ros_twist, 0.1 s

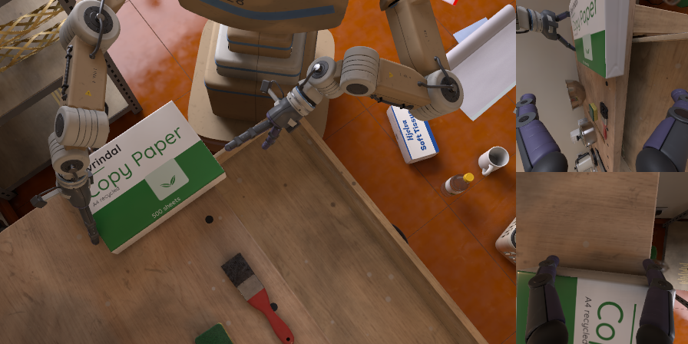R 651 -326 190, 38 -16 -91, -68 -72 -15, 126, tips 0 -75 146, 0 72 147. L 472 22 248, 62 -65 -45, -32 31 -90, 126, tips 0 102 126, 0 -102 129. Camera 771 96 1323, -23 -3 -97, -14 99 0

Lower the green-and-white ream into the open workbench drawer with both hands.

right_twist: {linear: {x: -0.146, y: 0.045, z: 0.005}, angular: {x: 0.24, y: 0.40, z: -0.53}}
right_gripper: {position: 0.126}
right_thumb: {thumb_x: 0.000, thumb_y: 0.000, thumb_z: 0.000}
right_index: {index_x: 0.000, index_y: 0.000, index_z: 0.000}
left_twist: {linear: {x: 0.001, y: -0.018, z: -0.018}, angular: {x: 0.00, y: 0.00, z: 0.00}}
left_gripper: {position: 0.126}
left_thumb: {thumb_x: 0.000, thumb_y: 0.000, thumb_z: 0.000}
left_index: {index_x: 0.000, index_y: 0.000, index_z: 0.000}
